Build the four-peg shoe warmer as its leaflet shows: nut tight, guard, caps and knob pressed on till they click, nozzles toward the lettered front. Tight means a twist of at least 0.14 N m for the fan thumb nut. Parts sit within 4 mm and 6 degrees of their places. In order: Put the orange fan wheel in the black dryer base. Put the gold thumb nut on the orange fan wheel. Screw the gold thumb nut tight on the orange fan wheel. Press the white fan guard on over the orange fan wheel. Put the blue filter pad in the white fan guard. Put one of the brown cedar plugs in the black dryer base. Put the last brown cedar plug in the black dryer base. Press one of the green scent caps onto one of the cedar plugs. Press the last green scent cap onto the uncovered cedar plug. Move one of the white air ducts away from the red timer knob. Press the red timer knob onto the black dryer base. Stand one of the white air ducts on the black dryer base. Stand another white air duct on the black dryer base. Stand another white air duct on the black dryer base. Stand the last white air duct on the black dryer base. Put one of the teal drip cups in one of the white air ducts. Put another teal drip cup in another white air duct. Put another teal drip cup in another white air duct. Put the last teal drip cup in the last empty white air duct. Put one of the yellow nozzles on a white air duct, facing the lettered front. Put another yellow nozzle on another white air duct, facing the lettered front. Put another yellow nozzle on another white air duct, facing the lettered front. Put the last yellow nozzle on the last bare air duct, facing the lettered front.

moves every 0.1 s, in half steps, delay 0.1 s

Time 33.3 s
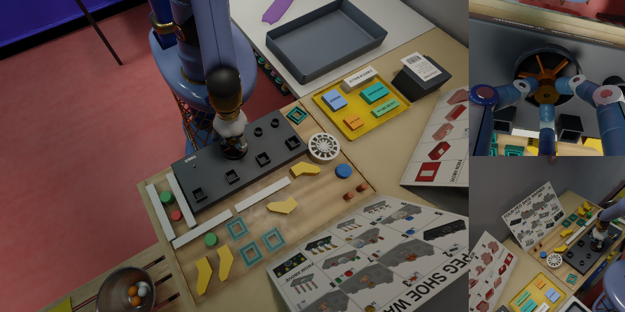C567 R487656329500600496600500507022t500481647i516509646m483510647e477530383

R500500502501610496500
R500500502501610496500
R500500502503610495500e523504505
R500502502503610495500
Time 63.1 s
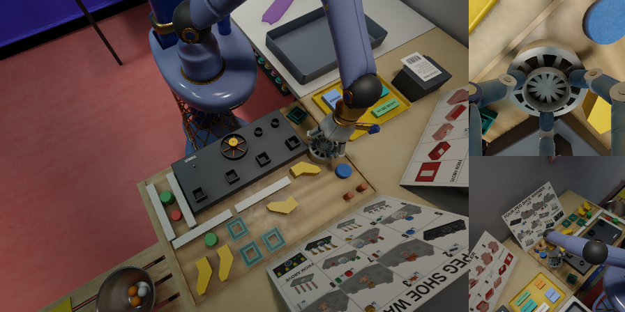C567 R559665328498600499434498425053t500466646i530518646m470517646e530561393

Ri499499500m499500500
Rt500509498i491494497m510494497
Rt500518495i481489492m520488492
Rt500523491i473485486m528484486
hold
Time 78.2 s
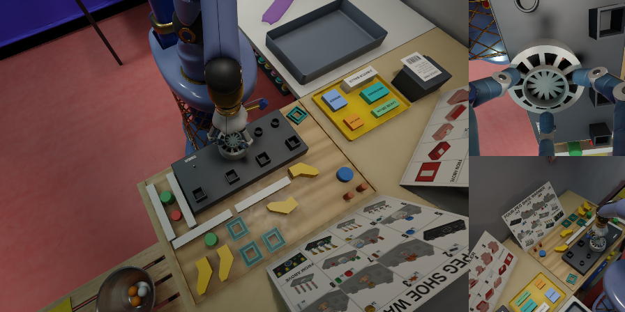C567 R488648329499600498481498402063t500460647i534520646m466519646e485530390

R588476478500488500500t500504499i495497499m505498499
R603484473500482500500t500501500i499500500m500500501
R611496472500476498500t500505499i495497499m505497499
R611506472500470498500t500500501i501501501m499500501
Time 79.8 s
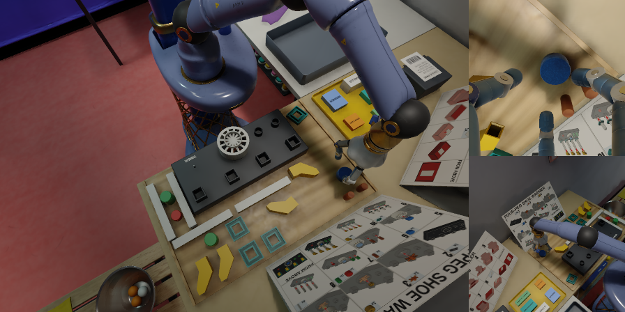C567 R572661306498600500561501421060t500462647i533519647m467518647e528569369

R500514498498498498500
hold
hold
hold
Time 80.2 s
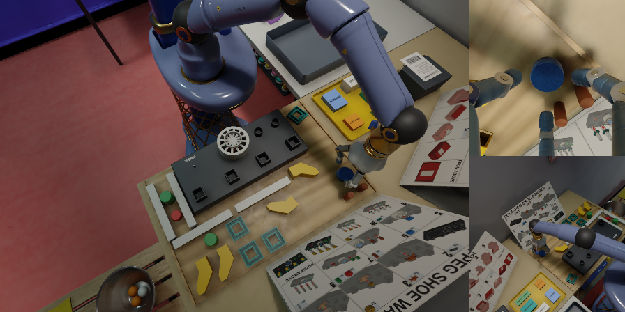C567 R573665306499600499563500422060t500462647i533519647m467518647e529572368

R500508500
R502518500
R502528500
R500532500
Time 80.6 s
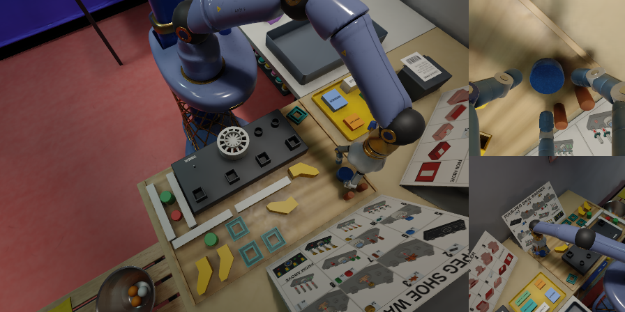C567 R573666306499600499563500422060t500462647i533519647m467518647e529573368

R498528500
R500520498
R500512500
hold
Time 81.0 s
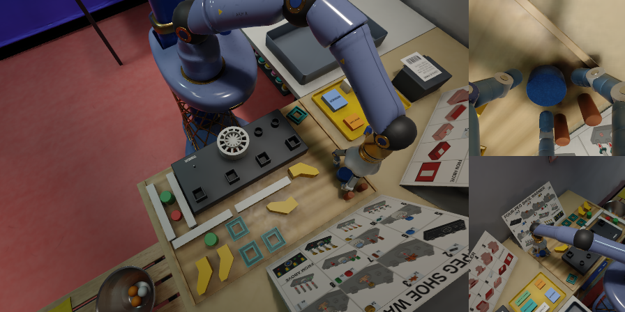C567 R573672306499600499563500422060t500462647i533519647m467518647e530575367

hold
Rt500503500i497498500m503499500
Rt500505500i495497500m505498500
Rt500505500m505498500
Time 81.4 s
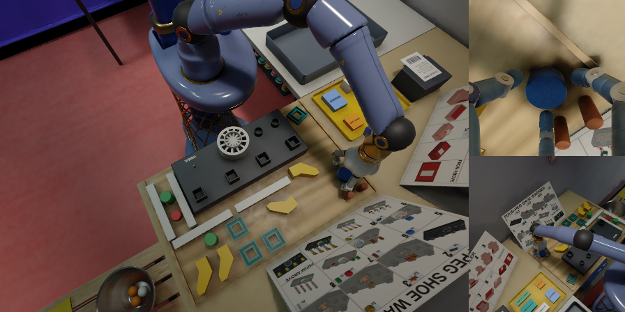C567 R573673306499600499563500422057t500464647i532518647m468518647e530576367

Rt500505500i495497500m505497500
Rt500505500i495497500m505497500
Rt500505500i495497500m505497500
Rt500505500i495497500m505497500
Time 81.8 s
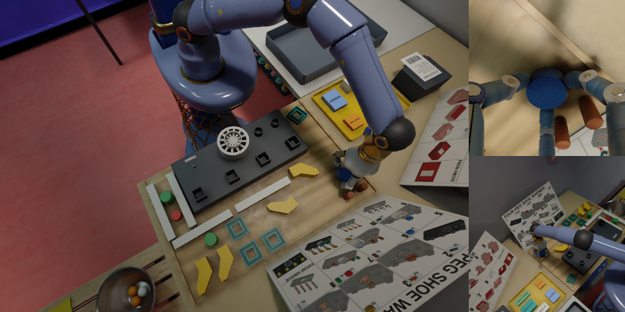C567 R573673306499600499563500422044t500470647i526515647m474515647e530576367

Rt500502499i496498498m504498498
Rt500506498i490495496m509495496
Rt500511495i485492493m514492493
Rm514492494
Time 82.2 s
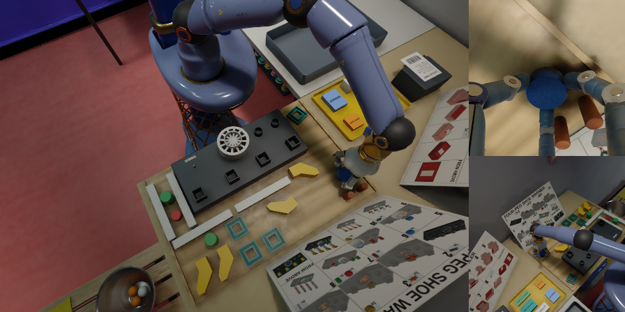C567 R573673306499600499563500422041t500471647i525514647m475514646e530576367

Ri486492494
hold
Rt500510497
hold
R498496500
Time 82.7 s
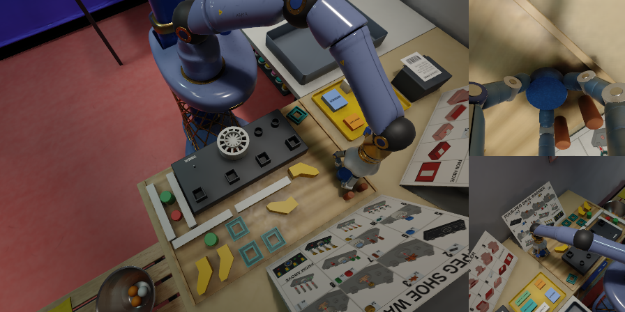C567 R573673306499600499563500422040t500472646i524514646m476514646e530576367

R496486501
R490474501
R469460508
R441448514e476436528
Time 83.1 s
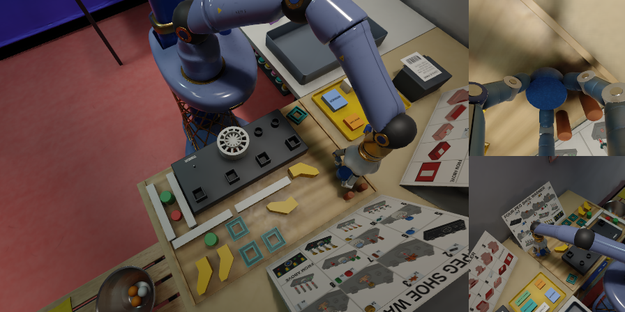C567 R571669306499600499563500422040t500472646i524514646m476514646e529573367

R418444520e462424534
R404446523502502500500e450418533
R396448525502504500500
R392448525504504497500
